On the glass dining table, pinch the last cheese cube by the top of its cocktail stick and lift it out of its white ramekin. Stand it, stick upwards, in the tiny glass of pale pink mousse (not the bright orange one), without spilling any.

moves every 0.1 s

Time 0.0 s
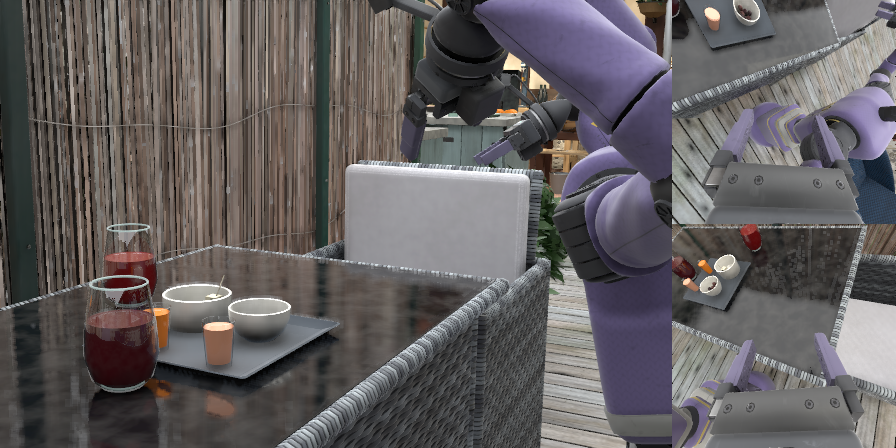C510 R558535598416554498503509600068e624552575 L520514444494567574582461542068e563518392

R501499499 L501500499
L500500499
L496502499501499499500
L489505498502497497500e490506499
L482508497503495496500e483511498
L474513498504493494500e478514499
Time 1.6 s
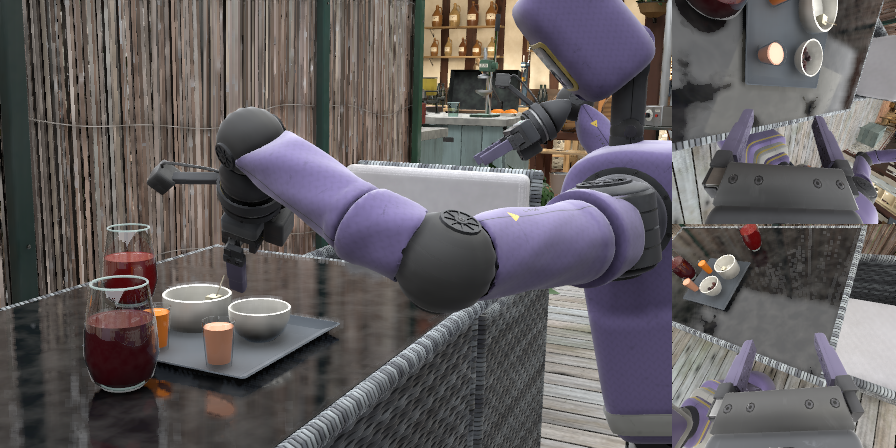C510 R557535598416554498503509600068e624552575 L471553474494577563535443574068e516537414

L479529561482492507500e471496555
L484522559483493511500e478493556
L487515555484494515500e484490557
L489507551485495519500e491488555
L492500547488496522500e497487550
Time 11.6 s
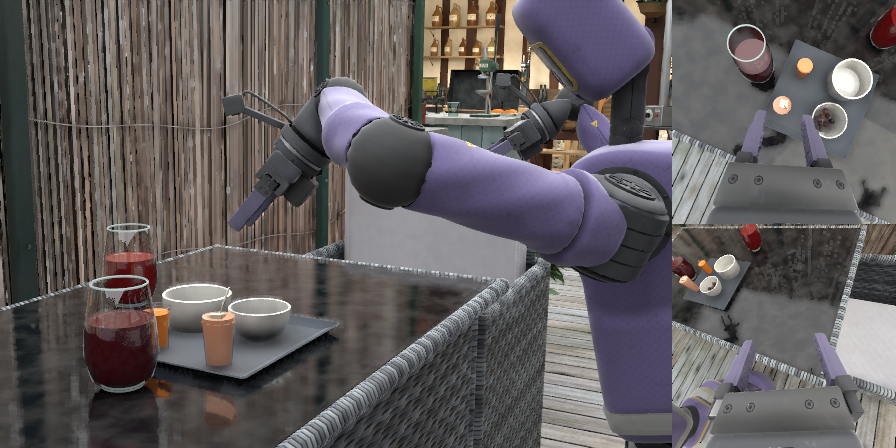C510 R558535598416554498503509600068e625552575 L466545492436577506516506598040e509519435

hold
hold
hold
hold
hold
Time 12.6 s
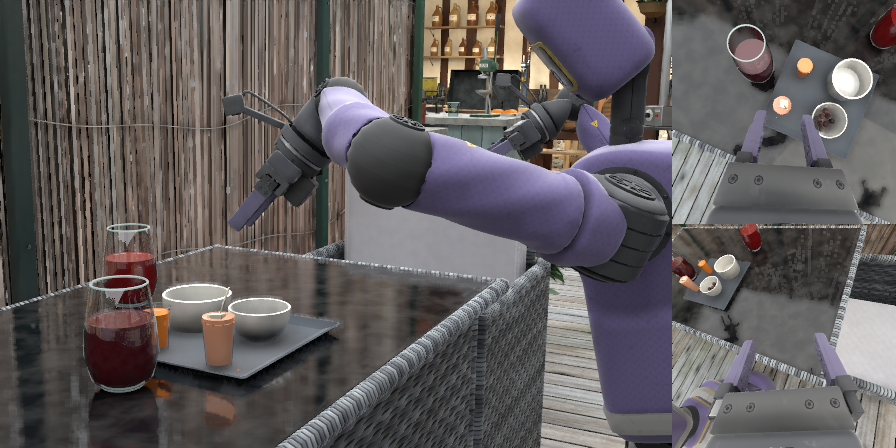C510 R558535598416554498503509600068e624552575 L466545492436577506516506598040e509519435

hold
hold
hold
hold
hold
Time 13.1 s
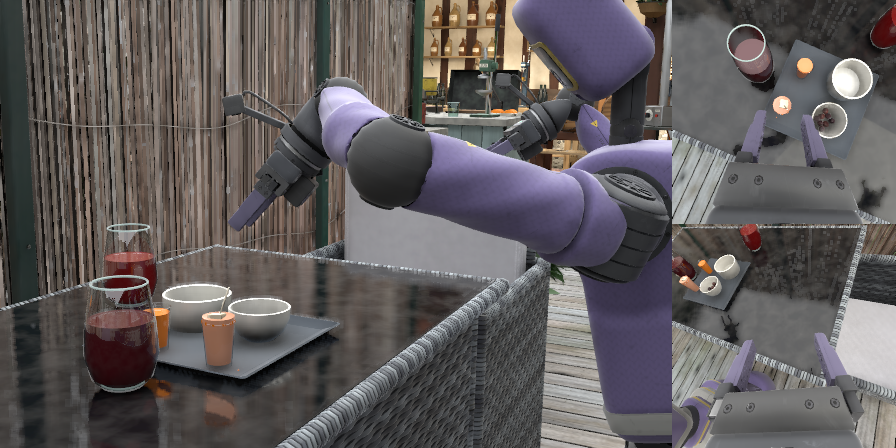C510 R558535598416554498503509600068e624552575 L466545492436577506516506598040e509519435

hold
hold
hold
hold
hold
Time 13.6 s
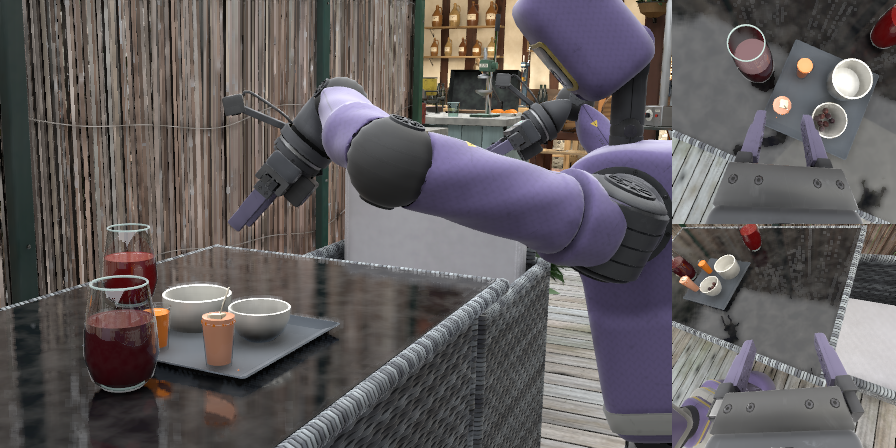C510 R558535598416554498503509600068e624552575 L466545492436577506516506598040e509519435

hold
hold
hold
hold
hold
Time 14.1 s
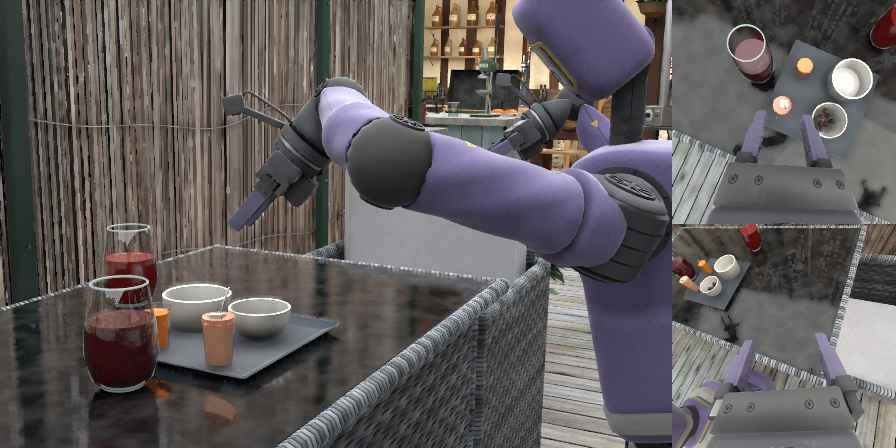C510 R558535598416554498503509600068e624552575 L466545492436577506516506598040e509519435

hold
hold
hold
hold
hold
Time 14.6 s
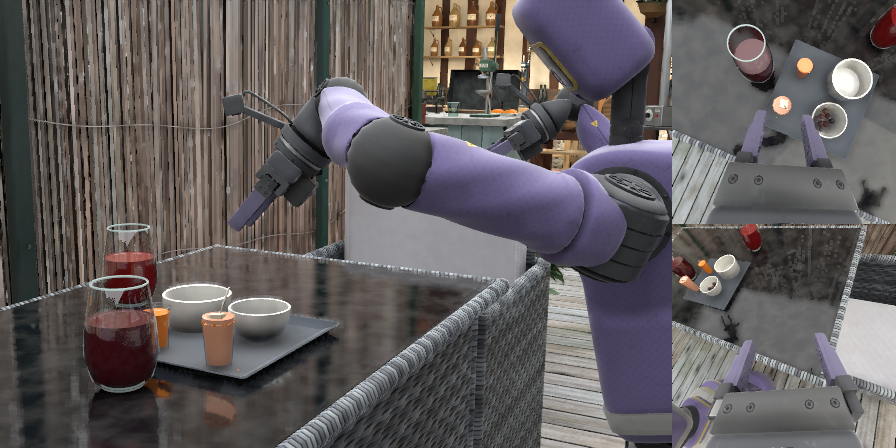C510 R558535598416554498503509600068e624552575 L466545492436577506516506598040e509519435

hold
hold
hold
hold
hold
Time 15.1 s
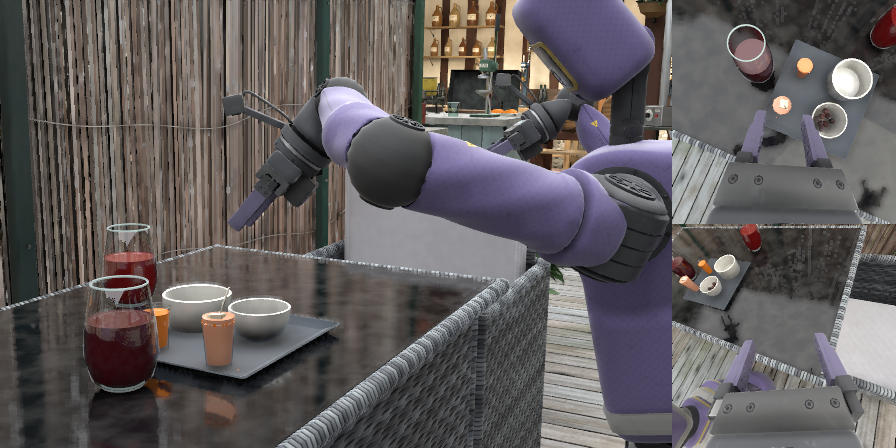C510 R558535598416554498503509600068e624552575 L466545492436577506516506598040e509519435

hold
hold
hold
hold
hold
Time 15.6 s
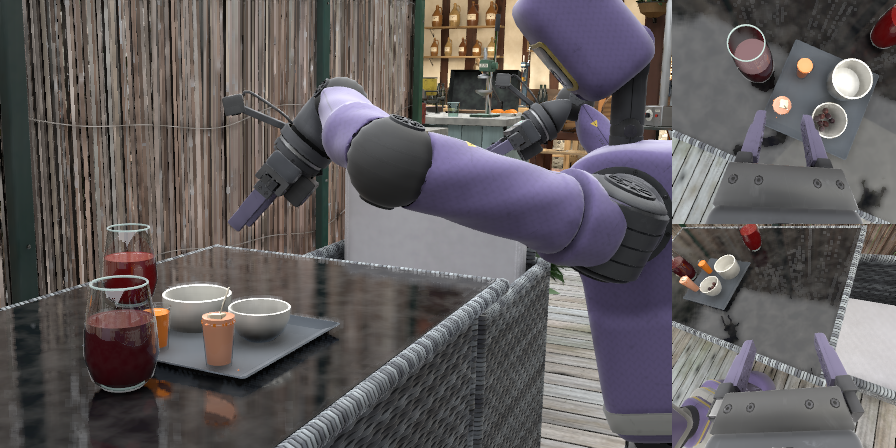C510 R558535598416554498503509600068e624552575 L466545492436577506516506598040e509519435

hold
hold
hold
hold
hold
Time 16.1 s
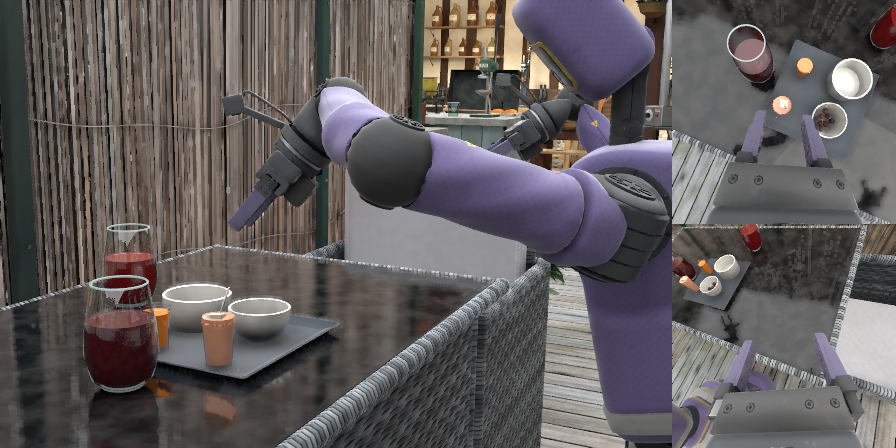C510 R558535598416554498503509600068e624552575 L466545492436577506516506598040e509519435

hold
hold
hold
hold
hold
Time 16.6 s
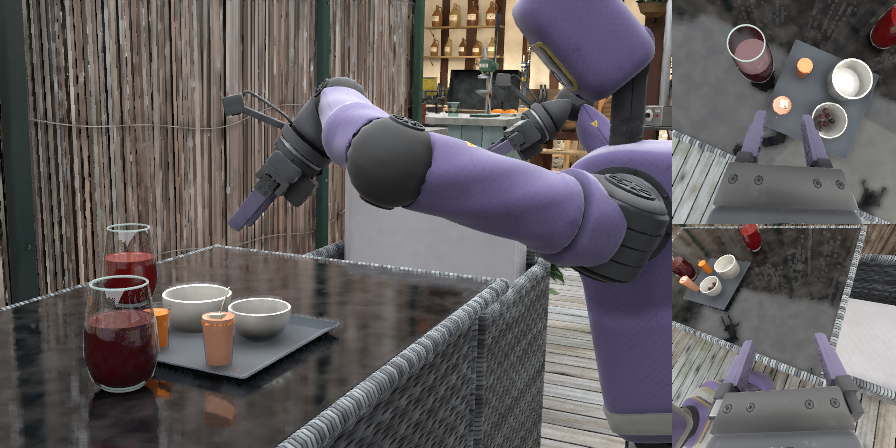C510 R558535598416554498503509600068e624552575 L466545492436577506516506598040e509519435

done
